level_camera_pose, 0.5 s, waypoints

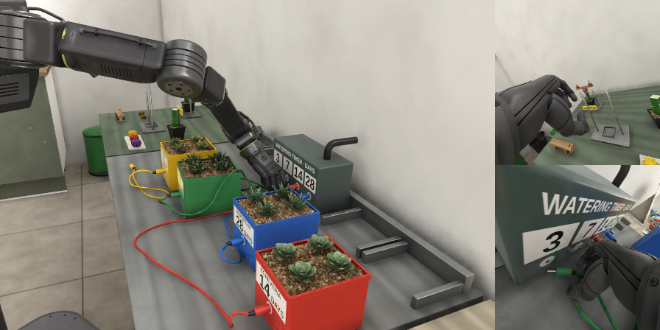R 79 473 974, 16 97 18, 73 0 -68, 10, tips 14 23 91, 15 55 91, 5 37 62, -8 34 55, -18 33 49. L -536 229 1447, 58 78 24, -40 53 -75, 14, tips 14 -20 91, 14 -58 91, 5 -37 63, -8 -34 56, -18 -32 50. Base. Camera 1300, 0 38 92, 100 -1 0
R520618494516597518573500432010t500500500i500500500m500500500r500500500l500500500 L366557612558578524460553425014t500500500i500500500m500500500r500500500l500500500 B500500500

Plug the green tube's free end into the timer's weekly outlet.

R520620494517597518573500431010i499500500 L366557612558578524460553425015t500501500i500499500m500500499l499500500
